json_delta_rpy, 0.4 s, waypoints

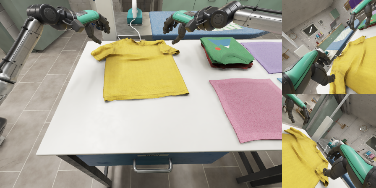R 687 -123 1009, 36 24 -90, 74 51 44, 42, tips 15 19 124, 21 75 126, 4 75 125, -13 76 122, -28 78 110. L 687 158 1010, 37 -23 -90, -74 50 -44, 42, tips 15 -19 124, 21 -75 126, 4 -76 126, -13 -76 122, -28 -78 110. Base. Head 0 42. Camera 141 0 1282, 65 0 -76, 0 -100 0

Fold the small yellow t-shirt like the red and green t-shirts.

{"right": {"position": {"x": -9.1, "y": -2.0, "z": 1.4}, "rotation": {"roll": -0.5, "pitch": 1.0, "yaw": 1.0}, "thumb": {"thumb_x": 0.2, "thumb_y": 0.2, "thumb_z": 0.0}, "index": {"index_x": 0.0, "index_y": 0.3, "index_z": 0.0}, "middle": {"middle_x": 0.0, "middle_y": 0.3, "middle_z": 0.0}, "ring": {"ring_x": 0.0, "ring_y": 0.4, "ring_z": 0.0}, "little": {"little_x": 0.0, "little_y": 0.4, "little_z": 0.0}}, "left": {"position": {"x": -8.4, "y": 2.7, "z": 1.2}, "rotation": {"roll": 0.4, "pitch": 1.2, "yaw": -0.8}, "grip": 0.45, "thumb": {"thumb_x": 0.3, "thumb_y": 0.5, "thumb_z": 0.0}, "index": {"index_x": 0.0, "index_y": -0.3, "index_z": 0.0}, "middle": {"middle_x": 0.0, "middle_y": -0.4, "middle_z": 0.0}, "ring": {"ring_x": 0.0, "ring_y": -0.4, "ring_z": 0.0}, "little": {"little_x": 0.0, "little_y": -0.4, "little_z": 0.0}}, "base": {"forward": 0.0, "left": 0.1, "turn_left": 0.0}}
